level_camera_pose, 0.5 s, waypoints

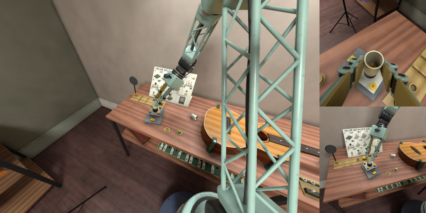R -26 510 624, -59 79 -17, -29 -1 96, 42. Base. Head -5 42. Camera 653, 0 67 74, 100 0 0
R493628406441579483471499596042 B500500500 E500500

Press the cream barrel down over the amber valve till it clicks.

R493629406441579483471499596033
